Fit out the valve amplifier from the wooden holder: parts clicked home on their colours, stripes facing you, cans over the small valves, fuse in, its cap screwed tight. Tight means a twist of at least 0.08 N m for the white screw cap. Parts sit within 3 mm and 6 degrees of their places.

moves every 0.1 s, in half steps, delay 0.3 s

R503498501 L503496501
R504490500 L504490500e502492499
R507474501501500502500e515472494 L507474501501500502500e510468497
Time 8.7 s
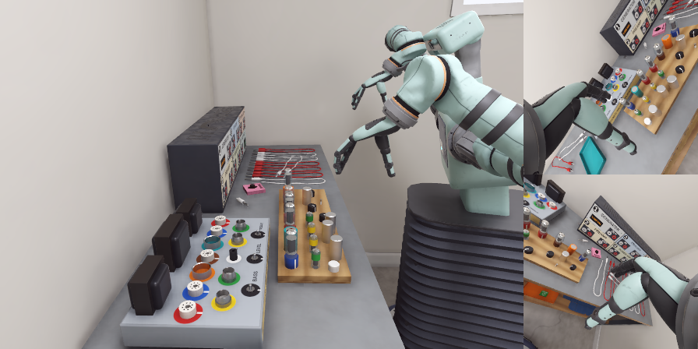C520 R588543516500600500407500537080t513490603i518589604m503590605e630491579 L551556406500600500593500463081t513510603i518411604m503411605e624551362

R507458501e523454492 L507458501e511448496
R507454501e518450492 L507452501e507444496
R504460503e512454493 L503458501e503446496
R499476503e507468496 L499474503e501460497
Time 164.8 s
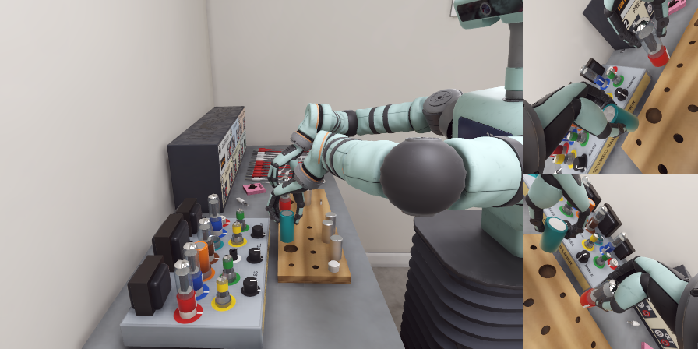C520 R513584456500600500402500481023t513518604i518554606m504554605e572557524 L512590421500600500592500460030t513483605i518441605m504441605e548534338

R495486478499512503500 L482462435498498501500
L487472452
L494484476
hold
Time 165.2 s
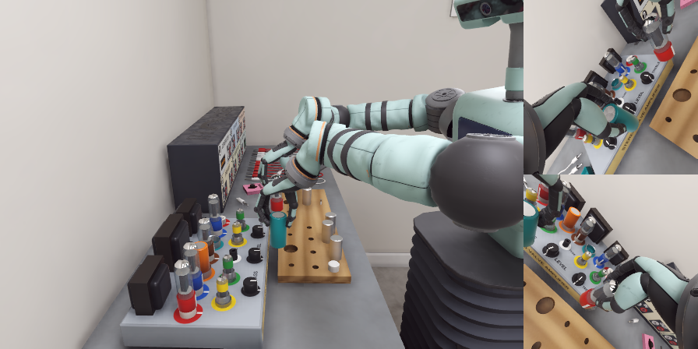C520 R507578443500600500400500503023t513518604i518554606m503554605e561550509 L506581401500600501592500460030t512483605i518441605m504441605e555529322

hold
hold
hold
hold
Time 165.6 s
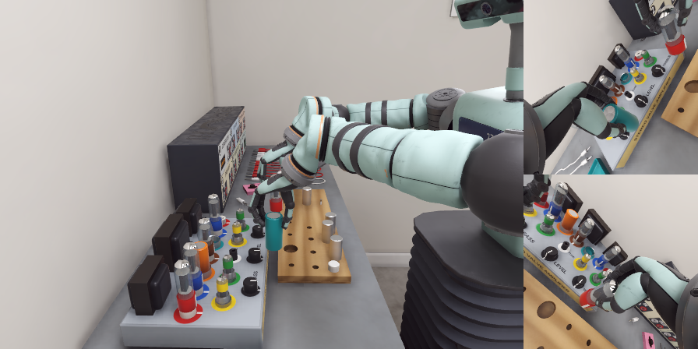C520 R507578442500600500400500505023t512518604i518554606m503554605e560550508 L504578394500600500592500461029t512483605i518441605m504441605e557527317

R503496501 L504496503
R502496503
Re501510497
hold
Lt502491499m500502500
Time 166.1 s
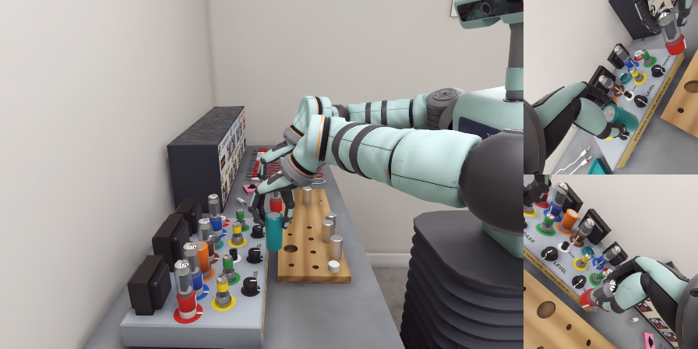C520 R507578442500600500400500504023t512518604i518554606m503554605e560550508 L504578395500600500592500461029t512483605i518441605m504441605e557527318

hold
R510496510 L492498511
R524496530 L472500527
R531498544 L452502545502500499500
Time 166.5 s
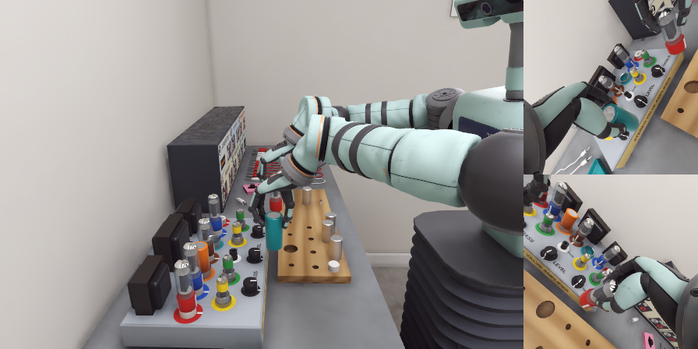C520 R507578443500600500400500504023t512518604i518554606m503554605e560551508 L504578395500600500592500461030t513483605i518441605m503441605e557527318

R531498544 L436502558
R523496533t502509498 L428504565
R512496514 L427504566
L426504564
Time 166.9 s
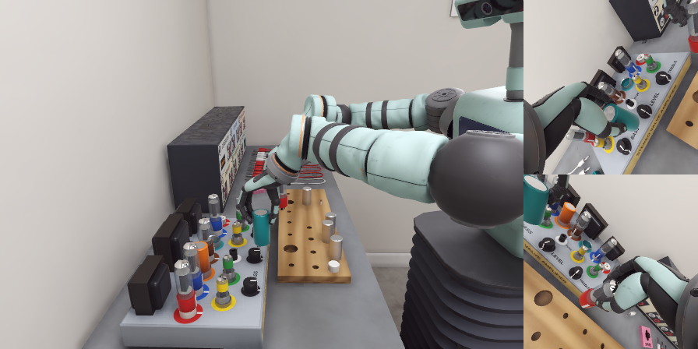C520 R511578449500600500400500504023t512518604i518554606m503554605e564551514 L496579402501600500592499461030t513483605i518441605m503441606e553529324

L425504562501500502500
L430508559
L441516554501500502500t500491498i499506499m500503499
L461528537
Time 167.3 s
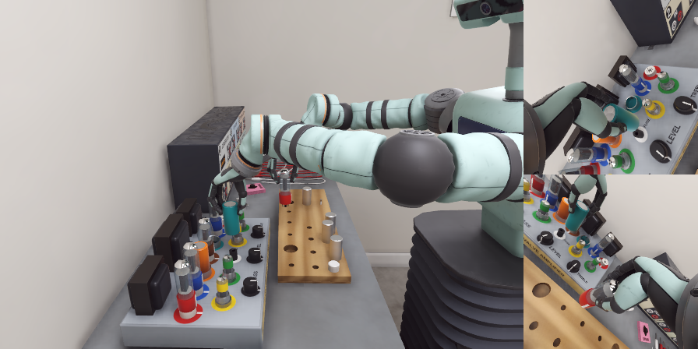C520 R513578453500600500400500504023t513518604i518554606m503554605e566550519 L479580416502600500592499461029t514483605i518441605m503441606e546533345

L484540516
L498534501
hold
hold
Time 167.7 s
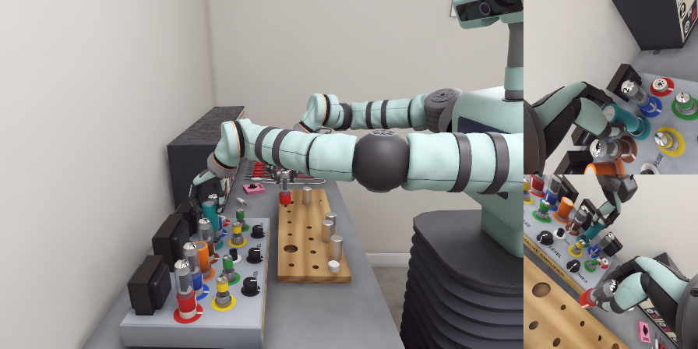C520 R513578453500600500400500504023t513518604i518554606m503554605e566550518 L468586426502600501592498461029t513482605i518441606m503441606e546539369

hold
hold
hold
hold
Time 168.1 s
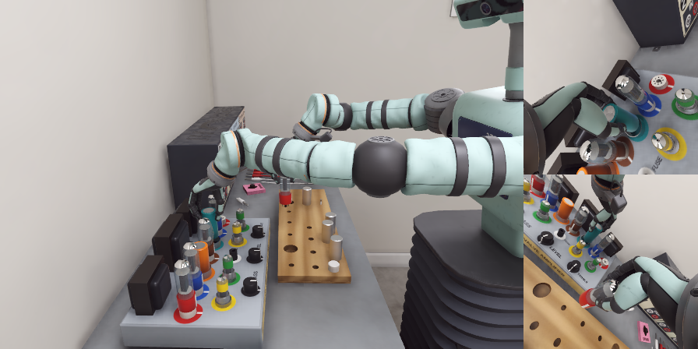C520 R513578452500600500400500504023t513518604i518554606m503554605e566550518 L467589426501600501592499461029t513483605i518441606m503441606e546542371

R501496497 L506496494
hold
hold
L505496497t499492499
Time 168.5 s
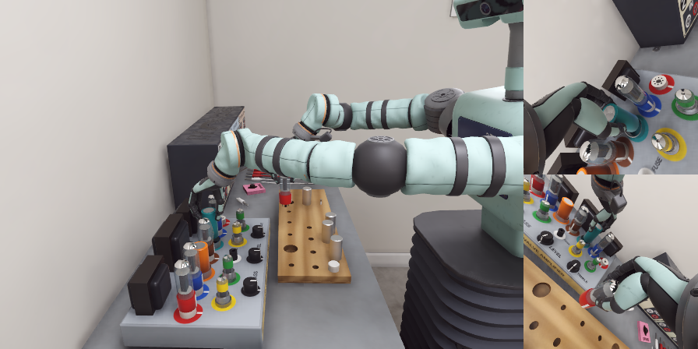C520 R513578453500600500400500504023t513518604i518554606m503554605e566550518 L467589426501600501592499461029t513483605i518441606m503441606e546542371

hold
Lt500490498i500507498m501504499
L506502494t501487497i500508498
L507508492499500503500
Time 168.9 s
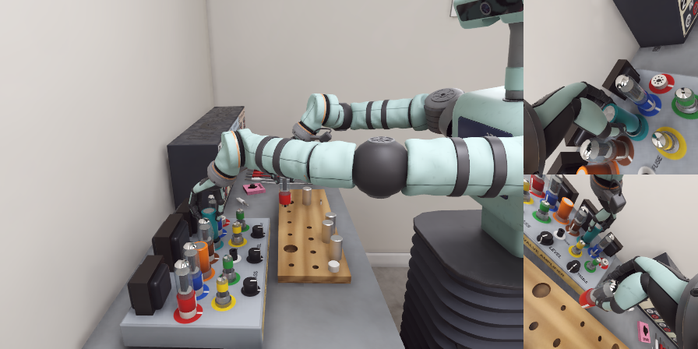C520 R513578453500600500400500504023t513518604i518554606m503554605e566550518 L467589426501600501592499461030t512483605i518441606m503441606e546542370

L507510492
L506510494i499508498
L505506497
hold
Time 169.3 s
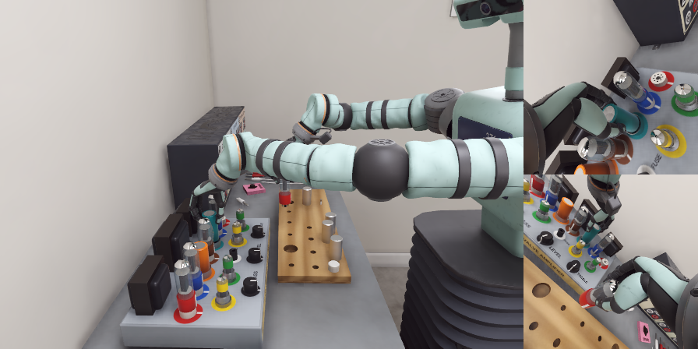C520 R513578453500600500400500504023t513518604i518554606m503554605e566550518 L468591425500600500592500461029t512482604i518441605m504441606e546542368

hold
hold
Lt501494499i500504499m500502499
Lt500499500i500500501m500501500
Lt500501500i500499500m500499500
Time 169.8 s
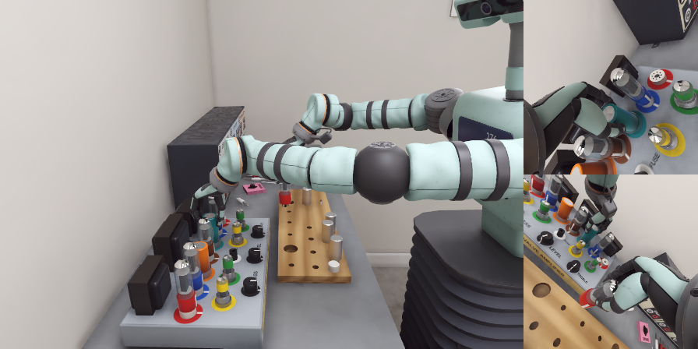C520 R513578453500600500400500504023t513518604i518554606m503554605e566550518 L468592425500600500592500461029t512482604i518441605m504441606e546543368

Lt500502500i500499500m500498500
Lt500502500i500498499m500497500
Lt500503500i500497500m500497500
Lt500506500i500493500m500493500
Lt501504500m500495500
hold
L503496498i500499500
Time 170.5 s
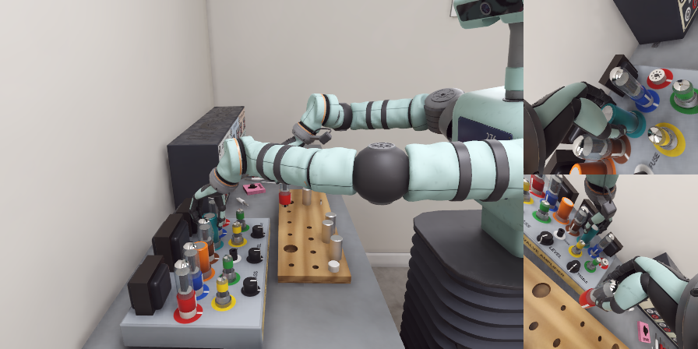C520 R513578453500600500400500504023t513518604i518554606m503554605e566550518 L468593425500600500592500461035t512485604i518438605m504437606e546543368

L503486498
L503470498
L505462497
L507462496e499478498
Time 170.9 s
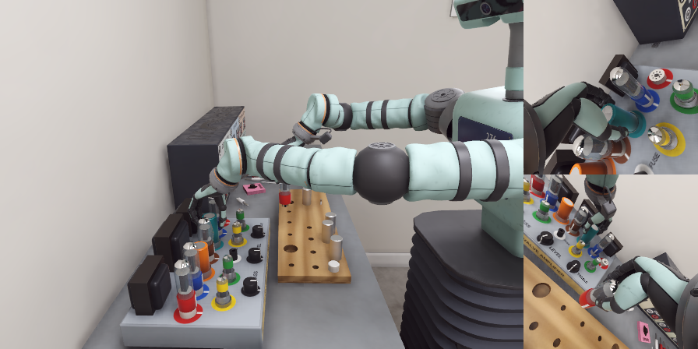C520 R513578453500600500400500504023t513518604i518554606m503554605e566550518 L468593425500600500592500461044t513489604i518432605m504433606e546543368

L508470498
hold
hold
Lt500497500i500503500m499503500
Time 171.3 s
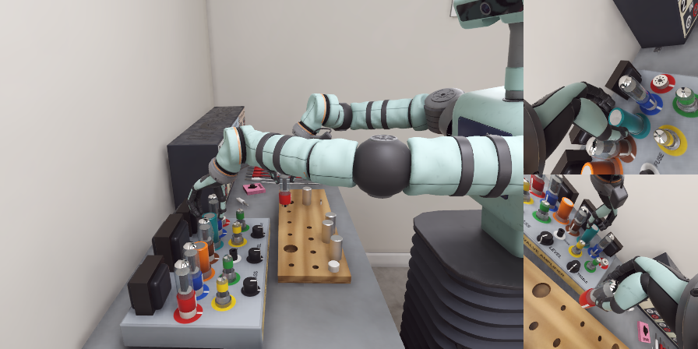C520 R513578453500600500400500504023t513518604i518554606m503554605e566550518 L468586425500600500592500461044t513489604i518432605m504432606e546539367

Lt500491500i500508500m499509500
L505496497t500488500i500512500m500513500
Lt500488500i500512500m500513500
Lt500489500i500511500m500506500
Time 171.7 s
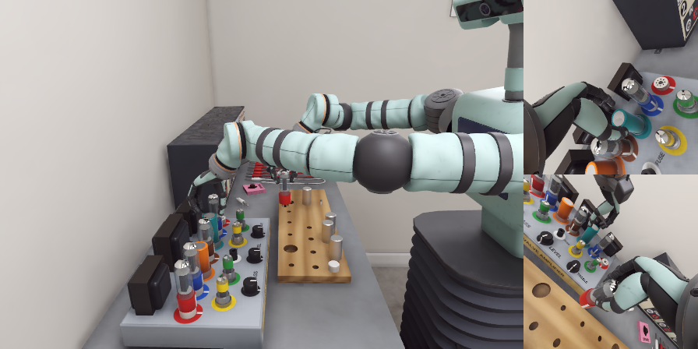C520 R513578453500600500400500504023t513518604i518554606m503554605e566550518 L468585425500600500592500461041t513488605i518434605m503434606e546538366

Lt500496500i500506500m500506499
Lt500496500i500504500
Lt500497499i500504499
Lt501486495i499510496m500505498
